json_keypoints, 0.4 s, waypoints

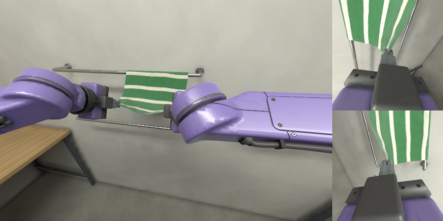R 460 -30 1217, 87 11 -48, 49 -9 87, 2. L 504 187 1222, 85 -15 -50, -50 8 -86, 2. Base. Head 0 30. Camera 141 0 1403, 87 0 -50, 0 -100 0
{"right": {"points": [355.1, -42.9, 1274.3, 454.5, -28.6, 1207.6, 465.2, -30.5, 1226.8]}, "left": {"points": [401.3, 203.9, 1282.0, 498.1, 187.5, 1212.2, 509.0, 185.6, 1231.2]}, "base": [0.0, 0.0, 0.000], "head": [0.000, 0.523]}

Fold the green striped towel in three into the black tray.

{"right": {"points": [355.6, -43.0, 1318.1, 455.3, -28.8, 1252.1, 465.2, -30.5, 1269.7]}, "left": {"points": [400.4, 203.4, 1325.9, 497.6, 186.9, 1256.9, 507.6, 185.2, 1274.3]}, "head": [0.001, 0.524]}
